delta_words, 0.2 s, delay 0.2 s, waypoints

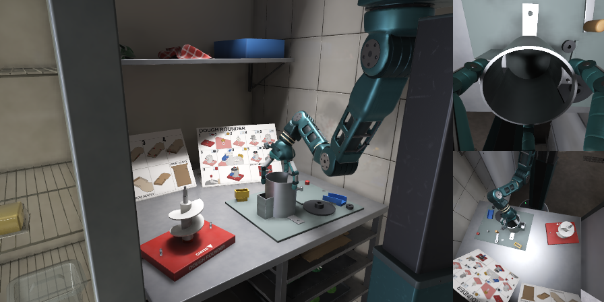R 211 458 1114, 0 100 0, 100 0 8, 120, tips 0 -69 153, 59 34 152, -59 34 152. Base. Camera 601, 0 29 96, 100 1 0

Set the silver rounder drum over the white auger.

R up 11 cw 1 close 17t500538497i451472490m549472491 B501500500
